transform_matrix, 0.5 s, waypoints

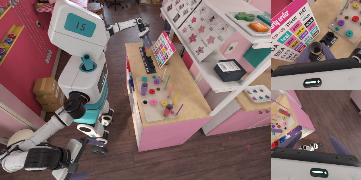R 211 -466 1191, 42 19 -89, -33 -88 -34, 128. L 455 638 1052, 51 -26 -82, -45 -89 1, 53. Base. Camera 378 -573 1878, -2 61 -80, 100 9 4
right matrix: 0.844 -0.331 0.422 0.211 -0.438 -0.879 0.188 -0.466 0.309 -0.343 -0.887 1.191; gripper: 0.128
left matrix: 0.733 -0.447 0.513 0.455 -0.362 -0.895 -0.262 0.638 0.576 0.006 -0.817 1.052; gripper: 0.053
base: 0.000 0.000 0.000

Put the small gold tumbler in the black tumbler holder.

right matrix: 0.844 -0.331 0.422 0.211 -0.439 -0.879 0.188 -0.466 0.309 -0.343 -0.887 1.191
left matrix: 0.728 -0.461 0.507 0.459 -0.376 -0.887 -0.267 0.657 0.573 0.003 -0.820 1.024; gripper: 0.043
